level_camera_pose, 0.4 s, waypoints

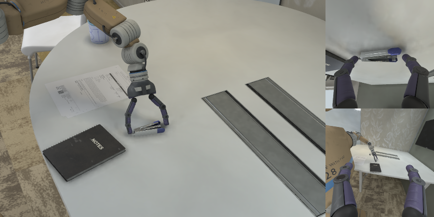R -703 603 734, 87 7 49, 50 -14 -86, 126, tips 0 -74 146, 0 74 147. L -31 961 1120, 19 85 -50, 94 0 35, 109, tips 0 63 147, 0 -62 148. Camera 984, 1 62 78, 100 -2 0
R324651434587507549550486414126t500500500i500500500 L492740530519585450594500535109t500500500i500500500

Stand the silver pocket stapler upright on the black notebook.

L492742530519585450594500535112t500501499i500498498
